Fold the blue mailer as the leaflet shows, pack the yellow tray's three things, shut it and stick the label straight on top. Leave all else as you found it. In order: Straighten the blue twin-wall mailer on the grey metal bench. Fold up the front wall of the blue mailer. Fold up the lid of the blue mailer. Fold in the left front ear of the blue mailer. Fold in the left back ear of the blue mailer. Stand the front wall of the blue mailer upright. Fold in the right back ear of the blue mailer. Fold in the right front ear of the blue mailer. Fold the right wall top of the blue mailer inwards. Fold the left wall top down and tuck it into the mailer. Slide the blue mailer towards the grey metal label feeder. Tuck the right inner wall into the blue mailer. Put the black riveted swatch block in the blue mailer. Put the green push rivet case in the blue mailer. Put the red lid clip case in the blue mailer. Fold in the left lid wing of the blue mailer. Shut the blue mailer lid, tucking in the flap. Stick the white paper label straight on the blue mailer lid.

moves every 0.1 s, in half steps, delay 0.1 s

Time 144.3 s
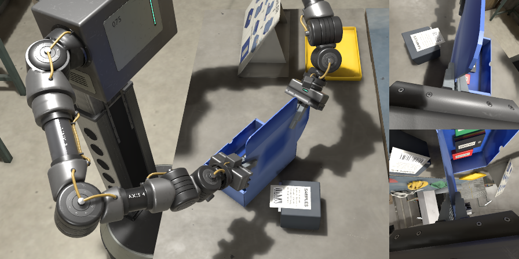C548 R515767458561547564428500569007e417713390 L543766485450571450429500570003e558691577

R503508499 L501504503
L510492510
L520474521
L537446535
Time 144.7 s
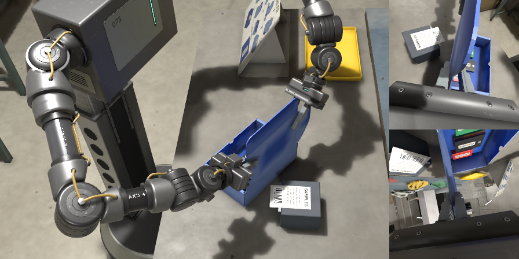C548 R515767457561546564428500569007e417714390 L544766487451571450428499570020e558691578

L550432545500500500480
L568446542
L579478531
L566528517
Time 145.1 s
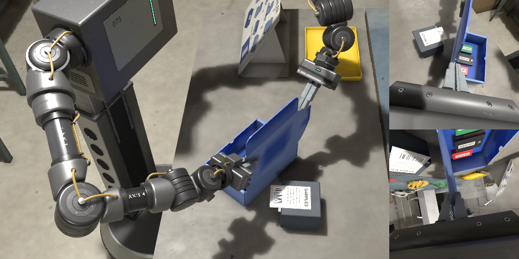C548 R515767458562546564428501569007e417714390 L555755495451571449428500570000e558683584

L540564507
R500508500 L503570518
L476548534
L451524550
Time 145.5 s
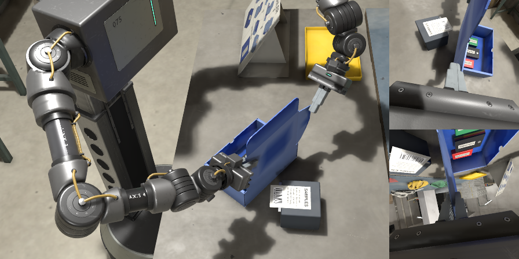C548 R516767457561546564428500569007e417714390 L561765498450571450428499570000e558687581

L433508549
L419504529
L415502507
L429500483
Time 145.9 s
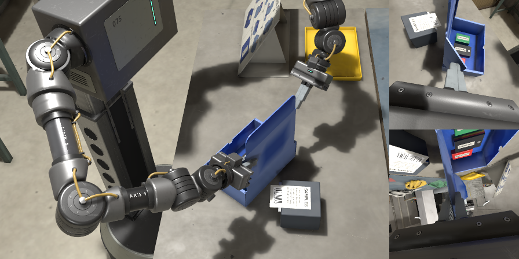C548 R515767458560546565426501568007e418714390 L548767505451571449428500569000e558689593

L449500476
R496504500495506497500 L469504482
R488502509487504490500e486500497 L480508498
R480504519480502482500e481504496 L481514512
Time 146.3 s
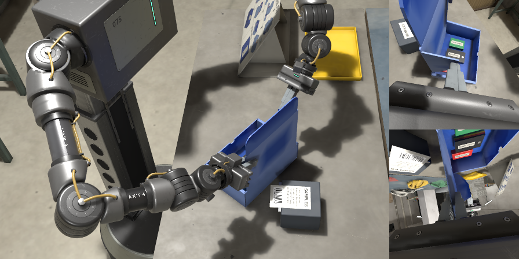C548 R515767458563546563428503570007e417714390 L539767502451571450428499570000e558691594

R474506525474500476500 L478518522
R471510527472500472500 L477524524
R471512527471500470500 L476528521
R472514528473500471500 L477530519
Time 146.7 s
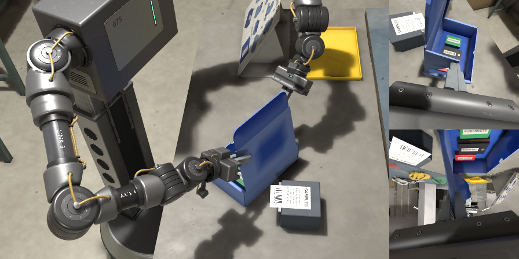C548 R510768462571545554431526568007e413716390 L535771506451571450428500570000e557693597

R473518526473500471500 L481530517
R473520526473498471500 L483530518
R475524527471498470500 L482532515e498512503
R476526526472500472500 L483534513
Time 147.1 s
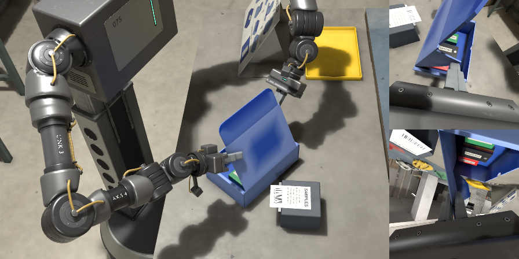C548 R506771467579540546439552560007e407724392 L532777509451571450428499570000e557696599

R475528523472500472500 L486536513
R478530522472500472500e477552528 L489538512
R479530520472498472500 L492536509
R484528516478500478500 L492530507
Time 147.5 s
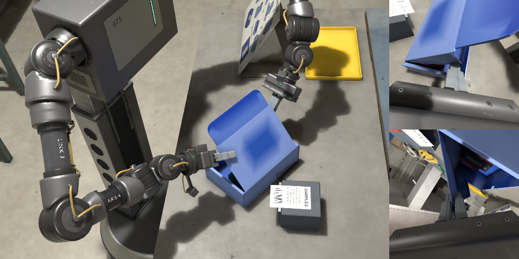C548 R501776471586532539451573548007e402734397 L529784512451571450428499570000e556700600

R487522511482500483500 L494522503
R493514505492500491500 L496512500
hold
hold
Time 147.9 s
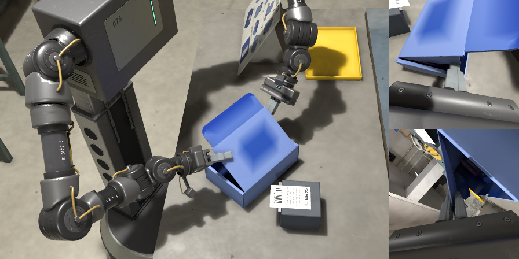C548 R499779473589527536459582540007e399741402 L528788512451571450428499570000e555702600

hold
L518480501500506500500
L532460505498510499500
L534436513496506495500
L521424519492500493500
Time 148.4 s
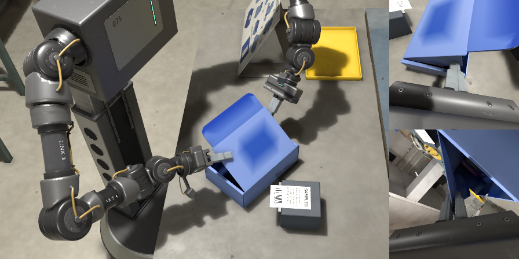C548 R499779473589527536459582540007e399741402 L531784513449571451431500572000e556700600

L504420516486492485500
L489428507480488479500
L474440497478488478500
L462446485480490482500
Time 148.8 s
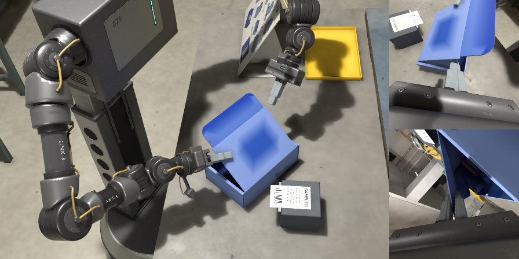C548 R499779473589527536459582540007e399741402 L533770515457571444429512569000e555693611

L441464466488494489500
L419480449e513504457
L404490438
L405492436
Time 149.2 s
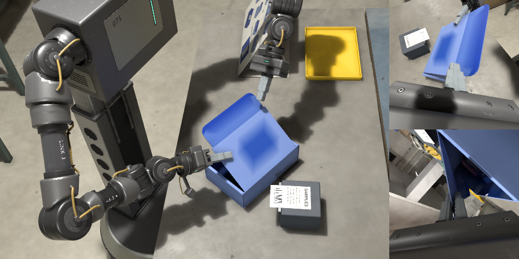C548 R499779473589527536459582540007e399741402 L522763510467569435427525564000e554692613

L404492438
L408494443
L413504455e507520412
L424516468
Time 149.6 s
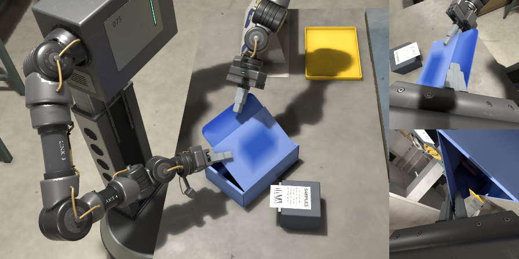C548 R499779473589527536459582540007e399741402 L504761498467569435427525564000e557696595

L437534485
L452546495
L472560500
L489568498
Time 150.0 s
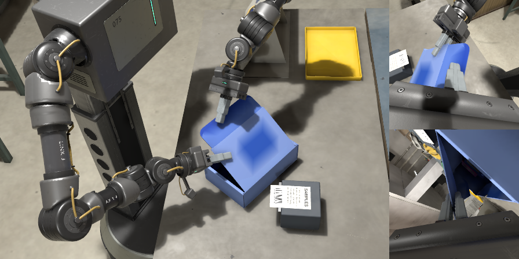C548 R499780473589527537458582539007e399741401 L492766494467569435427525564000e557703584

L511568485
L524564474
L530546469e495518485
R501494505504500498500 L527530469
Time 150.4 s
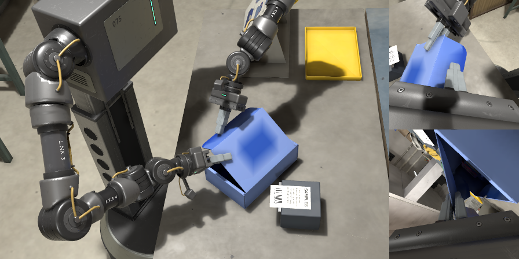C548 R499781472589528536459583538007e399741401 L492777492466568435427525564000e554712584

R499502509498500492500 L514526483
R495510513492500486500 L506530494
R491518516485500482500 L497536505
R490522517483498481500 L497536505
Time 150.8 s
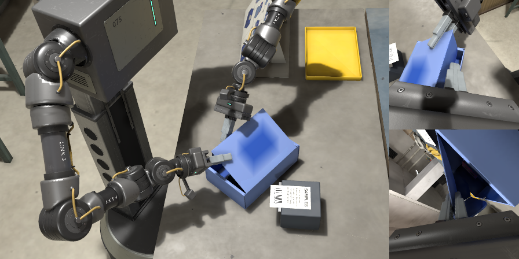C548 R499782473590525534463586535007e398743403 L495783488466569436427524564000e553714582

R491524516481498480500 L497534505
R492522514483498481500 L498530503
R494518510487498486500 L500522500
R497514510492496491500 L500512500
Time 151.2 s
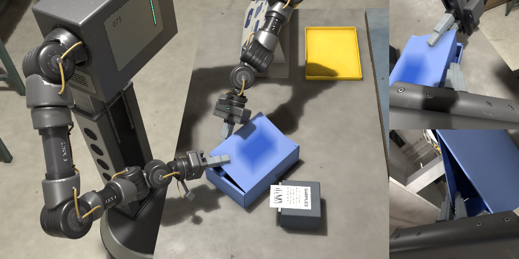C548 R498786475593518531474594524007e396749408 L494789490466569436427524564000e552719583

R498508508 L499492506
R499506506499498497500 L499470513
R497504505 L513444514
L530436512
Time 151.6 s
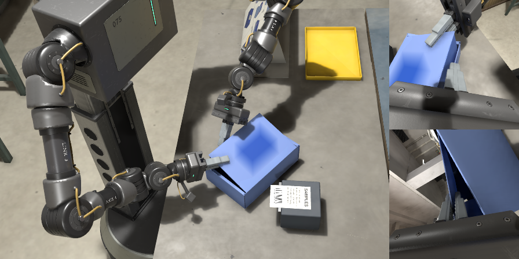C548 R497787475594515531478596519007e396751410 L492789491466569436427524564000e551719584

L550456501e518448517
R498502503502498501513 L565486487e512464511
L563508483e504484505
R496502500 L547516486e501498503
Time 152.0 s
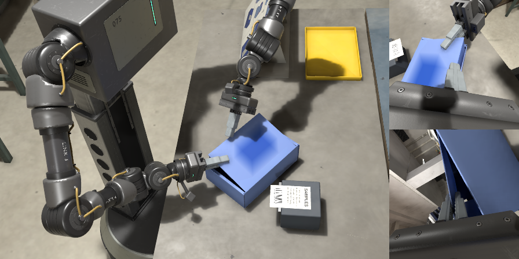C548 R497787476594515531478596519007e396751410 L501780492466569435427525564000e555710587

R484498496 L527512493e499504502
R466494492 L513508498e500502500
R440490484
R421490478e441472478
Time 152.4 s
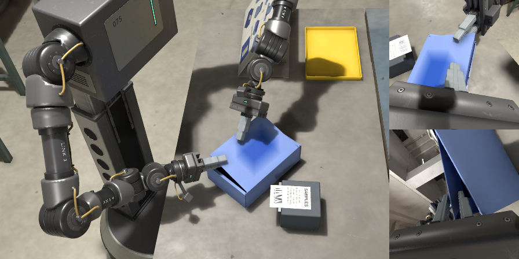C548 R494787475594515532478596520020e393750409 L507782490466568435427525564000e555710588

R413490475 L500502500
R415490475 L500504500
R430492481 L498514503
R447492484 L495528504
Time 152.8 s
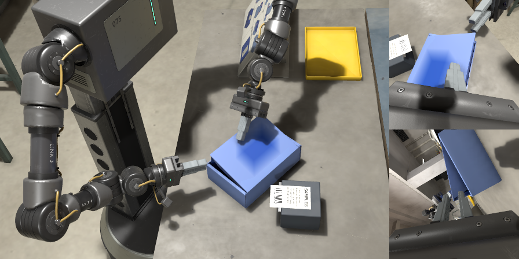C548 R478786471594515532478596520020e381744405 L507782490466568435427525564000e555710588

R472498493 L494536506
L494536506
L495524504
R500500500
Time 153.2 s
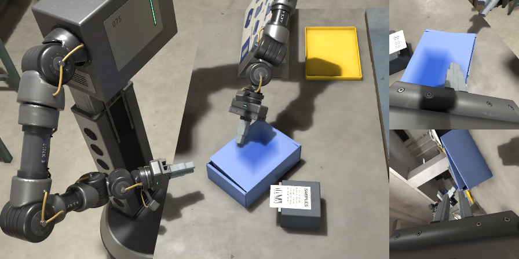C548 R471785468594515532478596520020e375741404 L506788491466568435427525564000e553714588

L499502502500500500500
hold
L499500502
hold
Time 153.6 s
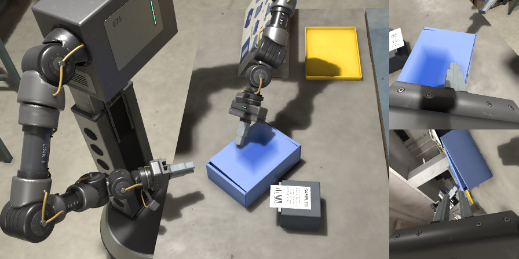C548 R471785468594515532478596520020e375741404 L506789491466568435427525564000e553715588

L499502502
L499508502
L499516502
L497522501
L497520501
